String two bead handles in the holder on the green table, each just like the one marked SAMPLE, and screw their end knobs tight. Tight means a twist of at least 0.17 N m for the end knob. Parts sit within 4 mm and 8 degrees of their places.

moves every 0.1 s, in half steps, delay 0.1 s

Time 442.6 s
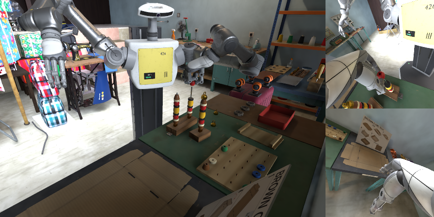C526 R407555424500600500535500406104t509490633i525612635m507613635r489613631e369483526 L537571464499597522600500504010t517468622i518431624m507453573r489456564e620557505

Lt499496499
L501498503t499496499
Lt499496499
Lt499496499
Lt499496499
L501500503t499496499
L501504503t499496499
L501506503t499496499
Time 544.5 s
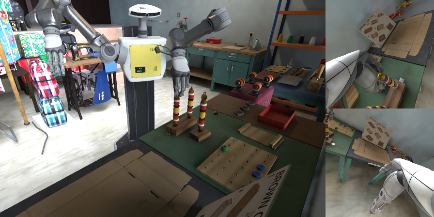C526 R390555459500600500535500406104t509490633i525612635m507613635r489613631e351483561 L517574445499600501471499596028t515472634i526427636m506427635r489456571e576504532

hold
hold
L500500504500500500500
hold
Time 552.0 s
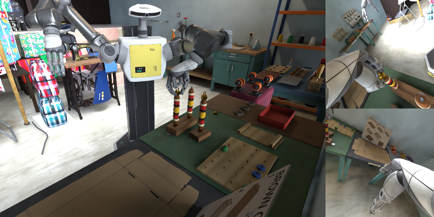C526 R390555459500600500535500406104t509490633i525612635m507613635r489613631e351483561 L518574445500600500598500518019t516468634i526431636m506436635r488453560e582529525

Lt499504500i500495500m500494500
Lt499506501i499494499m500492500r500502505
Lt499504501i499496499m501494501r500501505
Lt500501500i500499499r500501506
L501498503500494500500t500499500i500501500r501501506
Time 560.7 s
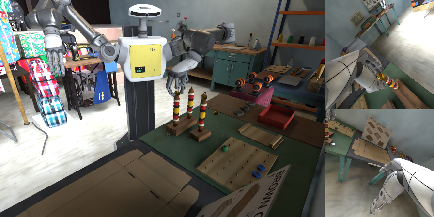C526 R390555459500600500535500406104t509490633i525612635m507613635r489613631e351483561 L518574445500600500586500551029t515472634i526427635m507427635r489456566e586521531

hold
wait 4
Lt501496500i500503500m500503500
Lt501494500i500505500m500505500
hold
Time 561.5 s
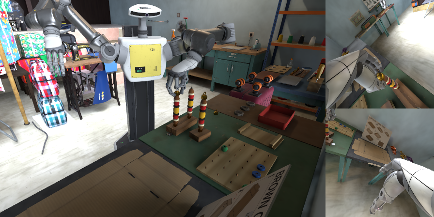C526 R390555459500600500535500406104t509490633i525612635m507613635r489613631e351483561 L518574445500600500586500551027t515471634i526428635m507428635r489456571e586521531

Lt501495500i500505500m500505500
Lt500500499i500505500m499500500
Li500505500
L501498503t501491498i499503499m500504498
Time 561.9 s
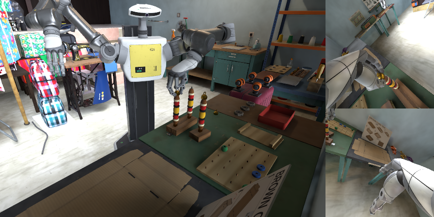C526 R390555459500600500535500406104t509490633i525612635m507613635r489613631e351483561 L518574445500600500586500551019t515468635i526434636m507432636r489456571e586521531

Lt502478494i498507497m500510496r500500497
Lt502477494
Lt502478493i498510497m499511496r500500497
Lt502478492i498511496m499512495r500500497
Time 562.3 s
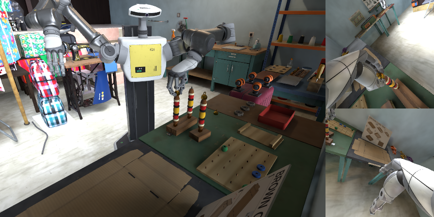C526 R390555459500600500535500406104t509490633i525612635m507613635r489613631e351483561 L518574445500600500586500551016t516465634i526434635m507432635r489456569e586521531

Lt502478492r500500497
Lt502478492r500500497
Lt502475490i498512495m500514494r500499497
Lt503472489i498514495m500515494r500499497
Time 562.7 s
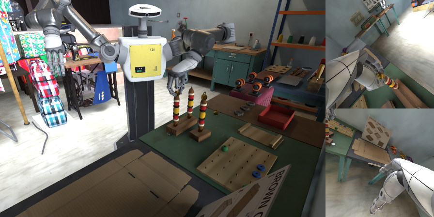C526 R390555459500600500535500406104t509490633i525612635m507613635r489613631e351483561 L518574445500600500586500550015t516465634i526435635m506432635r489456565e586521531

Lt503469487i497515494m500517493r500499497
Lt503470487r500499497
Lt503470487m499517492
Lt503470487r500499499
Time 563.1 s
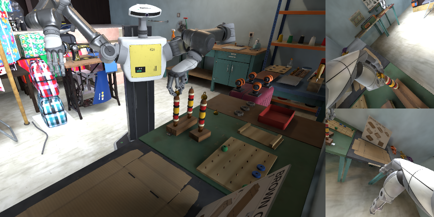C526 R390555459500600500535500406104t509490633i525612635m507613635r489613631e351483561 L518574445500600500586500550015t516464634i526435635m507432635r489455562e586521531

Lt501484495i499507498m500509497
Lt500501500i501500500m501500500r500501501
Li500499500r500501501
Lm500499500
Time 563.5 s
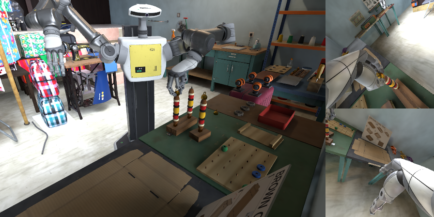C526 R390555459500600500535500406104t509490633i525612635m507613635r489613631e351483561 L518574445500600500586500550016t516465634i526434635m507431636r489454561e586521531

Lt500500499i499499500m500499500
Li500499500m500499500
Lt499504500i500495500m500495500
Lt499505500i500494499m500495499r500501505
Li500496500m500497499r500501506
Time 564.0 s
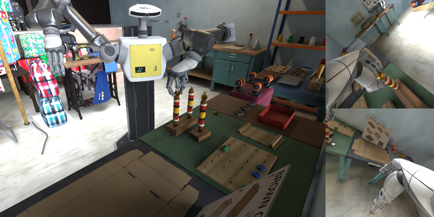C526 R390555459500600500535500406104t509490633i525612635m507613635r489613631e351483561 L518574445500600500586500551021t516468634i526432635m507429636r489455561e586521531

Lt500502500m500501499r500501506
Lm500502500r500500505
Lr500500504
hold
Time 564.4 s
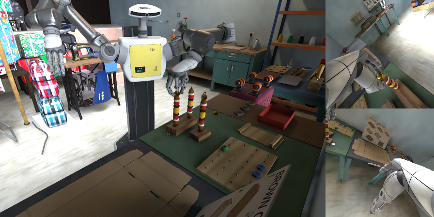C526 R390555459500600500535500406104t509490633i525612635m507613635r489613631e351483561 L518574445500600500586500551029t515472634i526428635m507427635r489456569e586521531

hold
hold
L499498502
hold
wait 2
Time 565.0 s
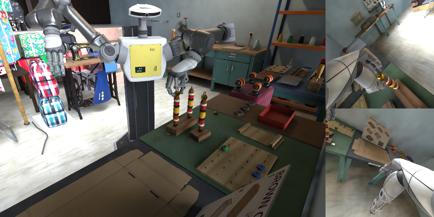C526 R390555459500600500535500406104t509490633i525612635m507613635r489613631e351483561 L517574445500600500586500551028t515472634i526428635m507427635r489456571e586521530

Lt500498500i500503500m500503500
Lt501496500i500505500m500505500
hold
Lt501497500i500505500m500505500
Lt500497500i500505500m500505500
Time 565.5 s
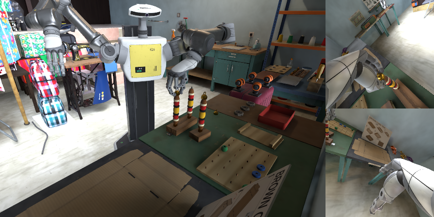C526 R390555459500600500535500406104t509490633i525612635m507613635r489613631e351483561 L517574445500600500586500551022t515469634i526431635m507431635r489456571e586521530

Lt500502500i500505500m499500500
Li499506500m500499500
Lt501493499i499503499m500504499
Lt502479494i498507497m500510496r500500497
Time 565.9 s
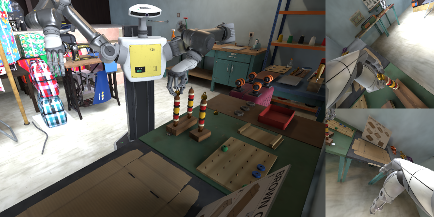C526 R390555459500600500535500406104t509490633i525612635m507613635r489613631e351483561 L517574445500600500586500551020t515471634i526436636m506432635r489456571e586521530

Lt502478494m499510496
Lt502478493i498509497m499510496r500500497
Lt502478493i498510496m499511495r500500497
Lt502477492m500512495r500500497
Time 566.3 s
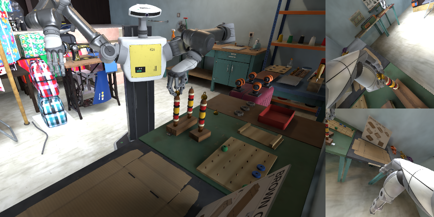C526 R390555459500600500535500406104t509490633i525612635m507613635r489613631e351483561 L517574445500600500586500550016t516467634i526437635m506434635r489456568e586521530

Lt502474490i498512495m500514494r500500497
Lt503471489i498513495m500515493r500499497
Lt503469488i497514495m499516493r500499497
Lt503470488m499516492r500499497
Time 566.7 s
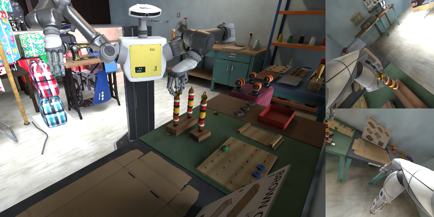C526 R390555459500600500535500406104t509490633i525612635m507613635r489613631e351483561 L517574445500600500586500550015t516467634i526437635m507434635r489456564e586521530

Lt503470488r500499497
Lt503470487
L501498503500508500500t503470488r500499499
L501498503500520500500t501477492i498510496m499513494r499499499
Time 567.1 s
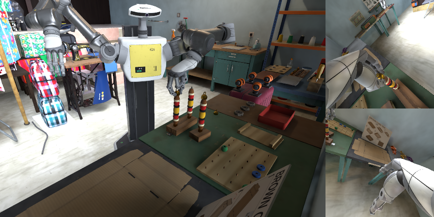C526 R390555459500600500535500406104t509490633i525612635m507613635r489613631e351483561 L517574445500600500586500550015t516467634i525437635m507434635r489455561e586521530

L501498503502532501500t501479493i498509496m499512495
L503498504502538501500t501479493
L503498504500540500500t501476491i498511496m499514494
L501498503500540500500t502473490i498513495m499515493
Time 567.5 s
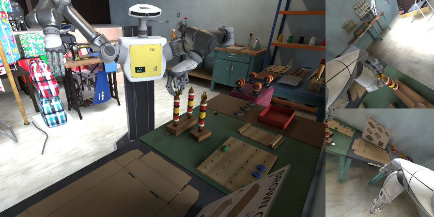C526 R390555459500600500535500406104t509490633i525612635m507613635r489613631e351483561 L517574445500600500593500536015t516467634i525437635m507434635r488453560e584526527

L501498503501532498500t502470488i498515494m499517492e470512474
L501498503501518498500t502471488
Lt502471488i498510496
L501498503500502500500t502471488i498508497m500518491
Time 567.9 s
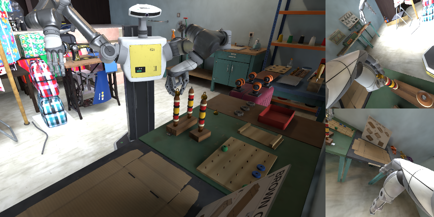C526 R390555459500600500535500406104t509490633i525612635m507613635r489613631e351483561 L518574445500600500599500512013t516466633i526440634m506433636r488453560e580529523

Lt501472489m500519491
Lt501472489
Lt500485496i499504499m500510496
Lt500499500i500501500m499500500
Lt500501500i500500499
Li500500499m500499500
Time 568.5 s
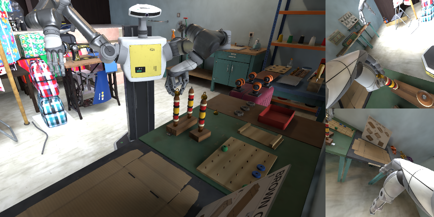C526 R390555459500600500535500406104t509490633i525612635m507613635r489613631e351483561 L517574445500600500599500511013t516466634i526440634m506432636r488453560e580529523

Li500499500
Lt500500499i500498500m500499499
Lt499504499i500494500m500496499r500500501
Lt499506500i500491501m500495499r500502505
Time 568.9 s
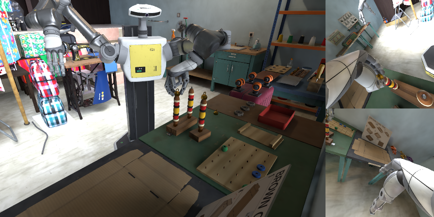C526 R390555459500600500535500406104t509490633i525612635m507613635r489613631e351483561 L518574445500600500599500511017t516468633i526439634m506430636r488453560e579529523

Lt499505501i500491502m501497500r501501505
Lt500501501i500494501m501500500r501501506
L501498503500494500500i499497501r500501506
L501498503500482500500r500501505
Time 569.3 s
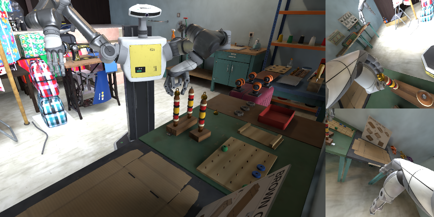C526 R390555459500600500535500406104t509490633i525612635m507613635r489613631e351483561 L517574445500600500599500511029t515473634i526429635m507426635r489455566e579529523

L501498503500466500500r500501504
L500498504500448500500e528468534
L502496505497450501500
hold
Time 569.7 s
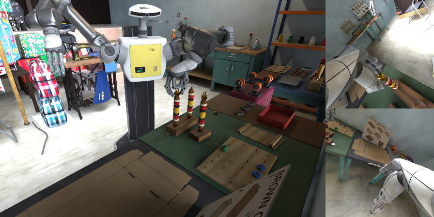C526 R390555459500600500535500406104t509490633i525612635m507613635r489613631e351483561 L517574445501600501592499538028t515472634i525428636m507427635r489456571e583525527

L501498503499492502500i500499500
hold
hold
L501500503
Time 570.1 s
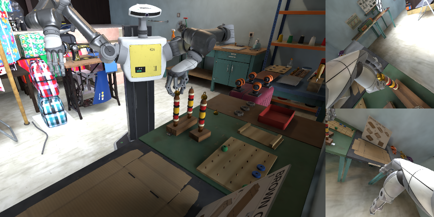C526 R390555459500600500535500406104t509490633i525612635m507613635r489613631e351483561 L517574445500600501590500545028t515472634i525427636m507427635r489456571e585523529

L502500501
hold
hold
hold
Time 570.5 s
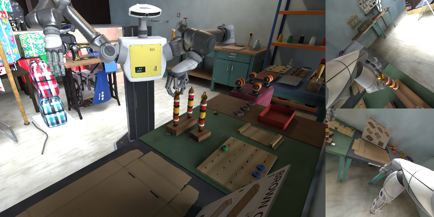C526 R390555459500600500535500406104t509490633i525612635m507613635r489613631e351483561 L517574445500600500590500544028t515472634i525427636m507427635r489456571e585523529

Lt500497500i500504500m500503500
Lt501496500i500506500m500505500
Lt501496500i500506500m500505500
Lt501496500i500506500m500505500
Lt500501500i500506499m500505500
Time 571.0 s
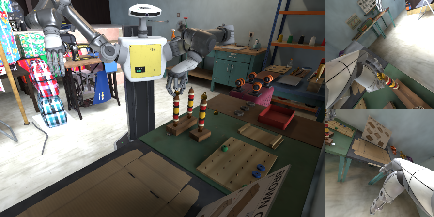C526 R390555459500600500535500406104t509490633i525612635m507613635r489613631e351483561 L517574445500600500590500544021t515469634i525432636m507431635r489456571e585523529

Lt500501500i500502499m500501500
Lt501487497i499506498m500504498r500500499
Lt503473491i498510496m499508495r500500497
Lt504466486i497515494m499513493
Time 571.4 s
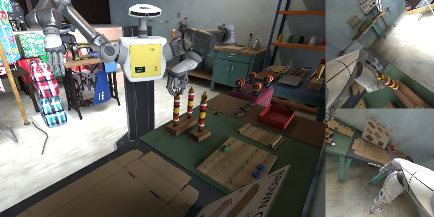C526 R390555459500600500535500406104t509490633i525612635m507613635r489613631e351483561 L517574445500600500590500544020t515470634i526435635m507434636r489456571e585523529

Lt503469487m499514493r500500497
Lt503470488i497517494m500515494r500500497
Lt503471488r500500497
Lt503470488r500500497
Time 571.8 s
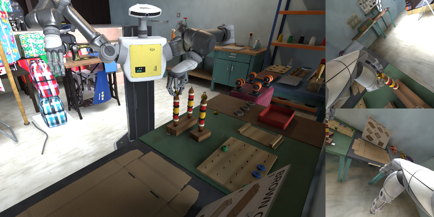C526 R390555459500600500535500406104t509490633i525612635m507613635r489613631e351483561 L517574445500600500590500544015t516466634i525434635m507434635r489456566e585523529

Lt503470488r500499497
Lt503470488m498515493r500499497
Lt503470488r500499497
Lt503470488
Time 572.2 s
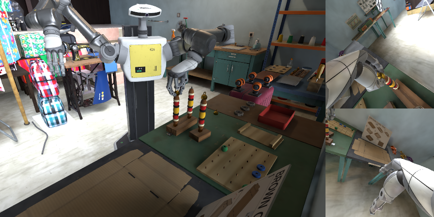C526 R390555459500600500535500406104t509490633i525612635m507613635r489613631e351483561 L517574445500600500590500544015t516466634i526435636m507434635r489455563e585523529

Lt503470487r500499498
Lt503470487
L503498504498508499500t503470487r500498499
L502498505498520499500t502470487
L501498503500532500500t502470488
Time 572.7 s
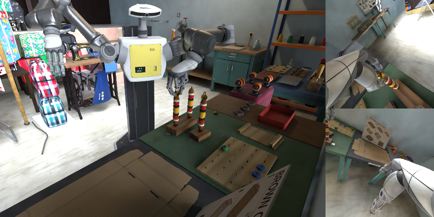C526 R390555459500600500535500406104t509490633i525612635m507613635r489613631e351483561 L518574445500600500590500543015t516466634i525435636m506434635r489454560e585524529

L501498503500538500500t502470488
L501498503500540500500t502470488i497518493
L501498503501542498500t502470488e462514468
L501498503501534498500t502470488
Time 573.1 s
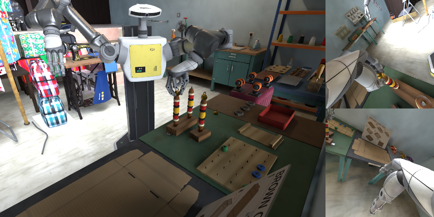C526 R390555459500600500535500406104t509490633i525612635m507613635r489613631e351483561 L518574445500600499597500523015t516466634i525434636m505435635r489453560e582529525

Lt502470488m501512494
L500498504500504500500t502470488
Lt501473490i497518494m501509496
Lt501472489i497519493
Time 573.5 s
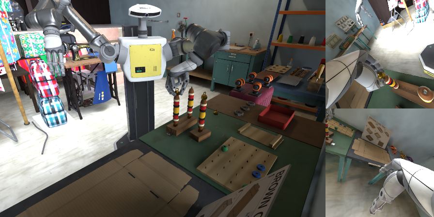C526 R390555459500600500535500406104t509490633i525612635m507613635r489613631e351483561 L518574445500600500600500504014t516466634i525433636m506437634r489453560e578530522

Lt500485496i499510497m500505498
Lt500500499i500501500m499500500
Lt500501500i499500500
Li499499500m500499500
Lt500499500i499499500m500499500
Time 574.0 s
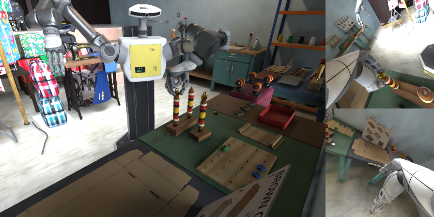C526 R390555459500600500535500406104t509490633i525612635m507613635r489613631e351483561 L518574445500600500600500504018t516468634i526433636m506436635r489453560e578529522

Lt500500499i500499500m501498500
Lt499504499i500495499m500494499
Lt499505500i500494499m501492500r500502505
Lt499504501i500495499
Lt500500501i500499500m500497501r500501506
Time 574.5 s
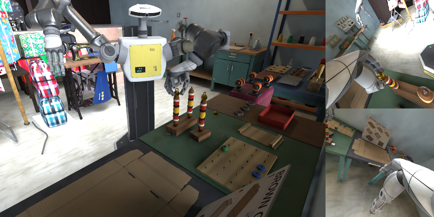C526 R390555459500600500535500406104t509490633i525612635m507613635r489613631e351483561 L518574445500600500600500504026t515471633i525428636m506430634r489453561e578529522

L501498503500494500500r500501506
L501498503500484500500r500501505
L501498503500464500500i500501500r500502504
L503498504498442499500
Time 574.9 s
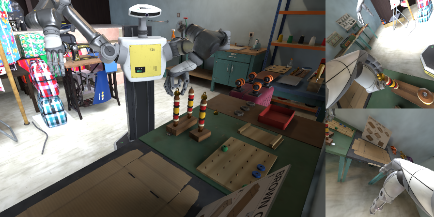C526 R390555459500600500535500406104t509490633i525612635m507613635r489613631e351483561 L517574445500600500600500507029t515472634i525427636m507427635r489455568e579529522

L502498505499444502500e532468535
L502496505499470502500r500500501
hold
hold
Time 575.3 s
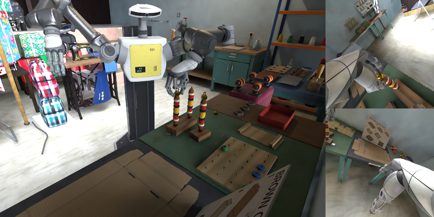C526 R390555459500600500535500406104t509490633i525612635m507613635r489613631e351483561 L518574445500600500591500541028t515471634i525427636m506427635r489457571e584524528

L501500503
Lt501497500i500504500m500503500
Lt501495500i500506500m500504500
Lm500504500
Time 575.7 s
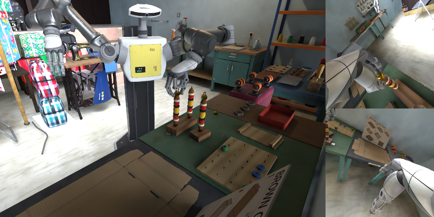C526 R390555459500600500535500406104t509490633i525612635m507613635r489613631e351483561 L518574445500600500591500541027t515471634i525428636m506428635r489457571e585524528

Lt501496500i500506500m500504500
Lt500501500i500506500m500504500
Lt500499500i500502500m501500500
Lt501487496i499505498m500504498r500500498
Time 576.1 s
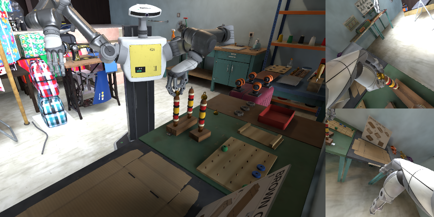C526 R390555459500600500535500406104t509490633i525612635m507613635r489613631e351483561 L517574445500600500591500541019t515468635i526434636m506432635r489457571e585524528

Lt503473491i498509496m500508496r500500497
Lt504466486i497515493m499514493r500500497
Lt503469487r500500497
Lt503470488i497517494m499515494r500500497
